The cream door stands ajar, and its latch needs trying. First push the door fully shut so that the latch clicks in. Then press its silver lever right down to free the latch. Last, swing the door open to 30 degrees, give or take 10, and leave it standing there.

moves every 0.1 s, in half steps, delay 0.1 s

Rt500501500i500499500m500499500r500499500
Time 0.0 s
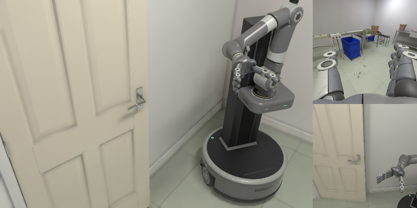C537 R612704559521507403402502479152t500408676i530590678m500590678r470590678e679669673

R488502502502502502500t500509500i500491500m500491500r500491500
R472506504506504504500t500512500i500488500m500488500r500488500
R454510504510508506500t500511499i500489499m500489499r500489499
R442512504514510508500t500508499i500490499m500490499r500490499
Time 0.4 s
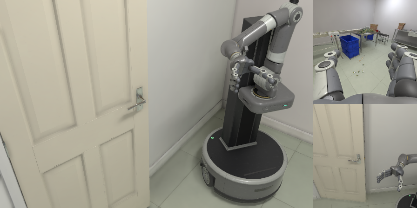C537 R608705560519510402402501481140t500417677i530580679m500580679r470580679e678669672

R432514506518514510500t500507500i500489500m500489500r500489500
R424516506522516512500t500507500i500488500m500488500r500488500
R418516506524518514500t500507500i500488500m500488500r500488500
R414518506526520516500t500507500i500488500m500488500r500488500
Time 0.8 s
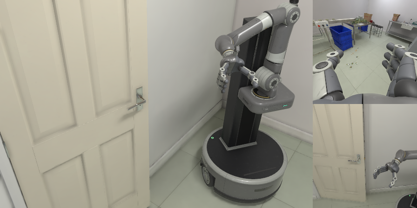C537 R594708561509523403401496489121t500424676i530569678m500569678r470569678e674668670

R414518506528522516500t500508499i500488500m500488500r500488500
R412516504528522516500t500508499i500488500m500488500r500488500
R410518504528522516500t500509499i500488500m500488500r500488500
R410518504526520516500t500510500i500488500m500488500r500488500
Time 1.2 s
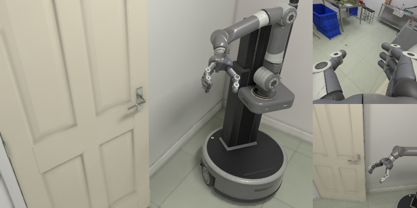C537 R574713562492543410401485502099t500433676i530555678m500555678r470555678e668667666

R410518502526520516500t500511500i500488500m500488500r500488500
R410520502528522518500t500511500i500488500m500488500r500488500
R412520502528522518500t500511500i500488500m500488500r500488500
R412518502528522516500t500512500i500488500m500488500r500488500
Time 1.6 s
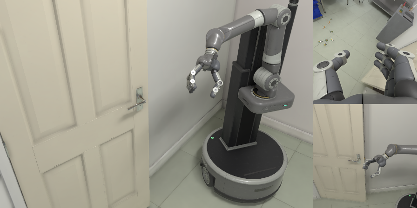C537 R551718563471559425406470513071t500445676i530539678m500539678r470539678e659667662

R412518502528520516500t500512500i500488500m500488500r500488500
R414518502526520518500t500512500i500488500m500488500r500488500
R418518502526522518500t500512500i500494500m500494500r500494500
R420520502528522516500t500512500i500495500m500495500r500495500
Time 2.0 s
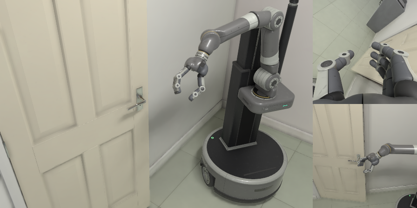C537 R533722564455568442411457519048t500456676i530527678m500527678r470527678e648669656

R422520500528520516500t500512500i500496500m500496500r500496500e450518460
R422520502528520518500t500512500e452520456
R426520504528522518500t500508500i500499500m500499500r500499500
R432520502528522518500t500506498i500495499m500495499r500495499
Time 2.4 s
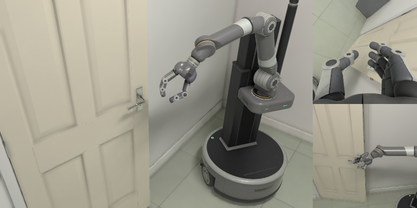C537 R513727566438571467422441521027t500471676i530521678m500521678r470521678e637673647

R434520502528520518500t500503500i500499500m500499500r500499500
R436518504526520518500t500505499i500497499m500497499r500497499
R440520504526520516500t500511497i500495498m500495498r500495498
R442522506528520516500t500501500i500501500m500501500r500501500
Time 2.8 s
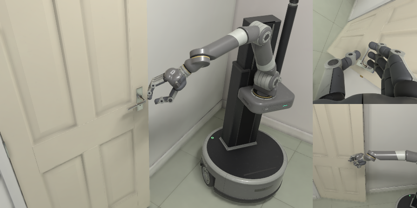C537 R498731567426567492433428519020t500476675i530519678m500519678r470519678e629679634

R444522512526518516500t500505499i500498500m500498500r500498500
R446522518522516514500t500497502i500504501m500504501r500504501
R450518528516512510500i500503501m500503501r500503501
R456514536510508508500
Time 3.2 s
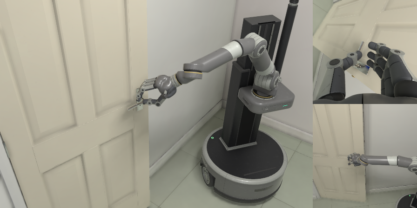C537 R485735571420559513442419513016t500479675i530518677m500518677r470518677e622689620

R460508544506504506500
R464504546
R466504548
R466502546
